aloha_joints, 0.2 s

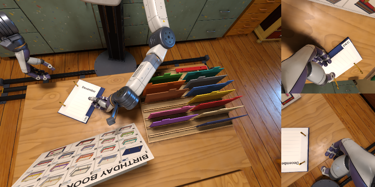R joints 59 49 -62 109 65 -83 104, 527 -153 103, -16 59 -79, 67 -52 -53, 31, tips 15 24 124, 21 70 125, 4 70 125, -13 71 121, -27 73 109. L joints 57 25 -56 58 96 -77 93, 623 62 48, -22 -95 -20, -15 -17 97, 26, tips 15 -25 124, 21 -66 125, 4 -64 124, -12 -72 121, -27 -70 109. Torso joints 651. Base. Camera 815 269 656, -40 3 -92, -11 99 8
[0.993, 0.431, -0.983, 1.006, 1.680, -1.352, 1.620, 0.27, 0.015, -0.025, 0.124, 0.021, -0.066, 0.125, 0.004, -0.064, 0.124, -0.012, -0.072, 0.121, -0.027, -0.070, 0.109, 1.030, 0.848, -1.079, 1.908, 1.132, -1.450, 1.813, 0.32, 0.015, 0.024, 0.124, 0.021, 0.070, 0.125, 0.004, 0.070, 0.125, -0.013, 0.071, 0.121, -0.027, 0.073, 0.109, 0.651, 0.000, 0.000, 0.000]

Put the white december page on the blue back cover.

[1.090, 0.499, -1.055, 1.090, 1.612, -1.435, 1.682, 0.35, 0.015, -0.026, 0.124, 0.021, -0.067, 0.125, 0.002, -0.084, 0.126, -0.013, -0.080, 0.120, -0.027, -0.070, 0.109, 1.029, 0.851, -1.078, 1.913, 1.132, -1.449, 1.815, 0.32, 0.015, 0.024, 0.124, 0.021, 0.070, 0.125, 0.004, 0.070, 0.125, -0.013, 0.071, 0.121, -0.027, 0.073, 0.109, 0.651, 0.000, 0.000, 0.001]
